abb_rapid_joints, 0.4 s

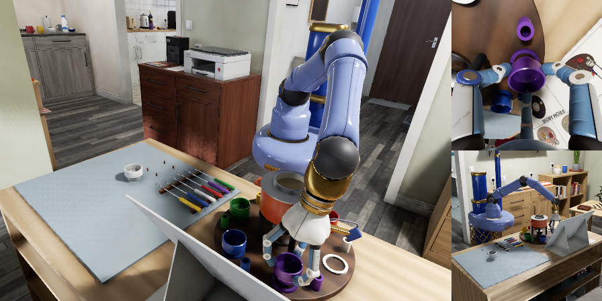R joints -45 54 -22 72 9 53 28, 580 277 70, 13 -12 -98, 99 -1 14, 51, tips 0 -34 146, 29 17 146, -29 17 145. Torso joints 462. Base. Camera 1013 420 531, -72 -54 -44, -62 79 6
MoveAbsJ [-44.7,54.1,-21.9,72.2,9.4,53.3,27.6], vmax, fine, tool0;
g_MoveTo 51.2;
Set_thumb [0.0,-34.1,145.7];
Set_index [29.1,16.7,145.8];
Set_middle [-28.7,16.7,145.5];
Set_torso [461.6];
Set_base [0.0,0.0,0.0];

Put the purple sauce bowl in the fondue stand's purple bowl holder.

MoveAbsJ [-45.1,55.1,-21.9,73.4,9.3,50.7,28.1], vmax, fine, tool0;
g_MoveTo 35.6;
Set_thumb [0.0,-21.4,141.7];
Set_index [13.6,7.1,140.5];
Set_middle [-13.7,8.6,140.5];
Set_base [0.0,0.1,0.0];
